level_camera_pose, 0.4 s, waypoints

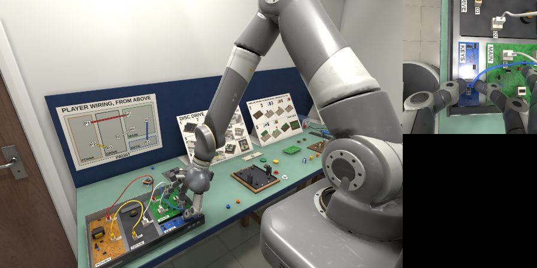R -81 498 542, -35 93 -11, -48 -8 87, 11, tips 0 -18 175, 30 95 176, 0 17 178, -30 96 176. Base. Camera 1380, -2 37 93, 100 5 0
R480625386465593489452492587011t500500500i500500500m500500500r500500500 B500500500

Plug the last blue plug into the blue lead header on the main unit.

R483613389465593489452492587023t500493501i500517491m500507500r500516491
